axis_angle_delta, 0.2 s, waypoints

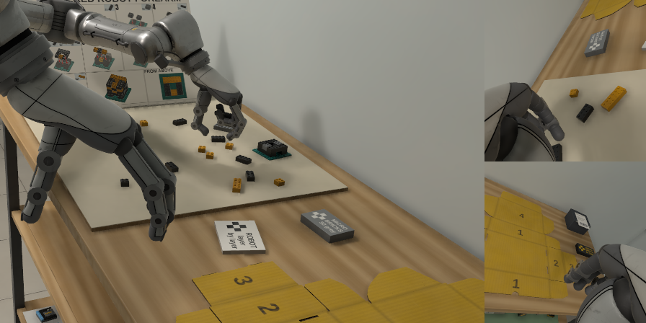R 492 -400 280, 0 0 -100, 100 0 0, 104, tips 9 -10 133, 25 112 135, 7 113 135, -11 113 131. L 586 369 72, 1 -3 -100, -95 30 -2, 25, tips 15 -22 122, 17 -79 123, 6 -47 80, -11 -43 72. Base. Camera 619 -997 598, 2 92 -39, 100 2 8

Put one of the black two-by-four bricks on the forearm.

right position: 0.0 0.0 0.0; rotation: -0.09 -0.99 -0.07 0.1
left position: -2.9 -1.6 0.0; rotation: 0.00 0.01 -1.00 16.0; gripper: 2.5; thumb: 0.0 0.0 0.0; index: 0.0 0.0 0.0; middle: 0.0 0.0 0.0; ring: 0.0 0.0 0.0
